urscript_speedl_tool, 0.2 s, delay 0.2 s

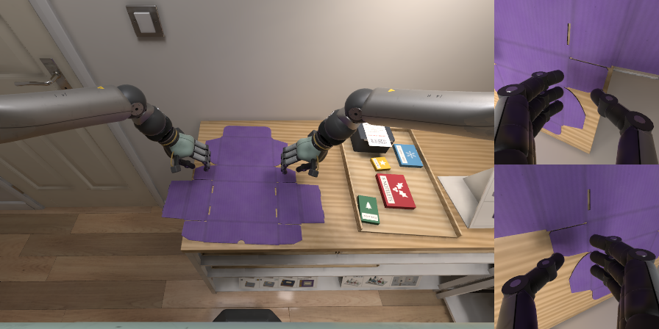R 151 635 470, -36 93 12, -93 -36 4, 33, tips 0 -25 145, 23 25 147, 0 25 147, -23 25 147. L -162 636 483, 37 92 11, -93 37 1, 35, tips 0 27 145, 23 -25 146, 0 -25 146, -23 -25 146. Base. Head 0 53. Camera 1505, 0 80 60, 100 0 0

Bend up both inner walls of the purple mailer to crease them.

speedl(in_tool([0.139, -0.141, -0.110, -0.56, -0.22, 0.11]), a=5) # right
rq_move(186) # right
set_thumb([0.000, 0.000, 0.000]) # right
set_index([0.000, 0.000, 0.000]) # right
set_middle([0.000, 0.000, 0.000]) # right
set_ring([0.000, 0.000, 0.000]) # right
speedl(in_tool([0.131, 0.140, -0.111, 0.60, -0.22, -0.07]), a=5) # left
rq_move(186) # left
set_thumb([0.000, 0.000, 0.000]) # left
set_index([0.000, 0.000, 0.000]) # left
set_middle([0.000, 0.000, 0.000]) # left
set_ring([0.000, 0.000, 0.000]) # left
set_base([0.000, 0.000, 0.00])
set_head([0.00, 0.00])
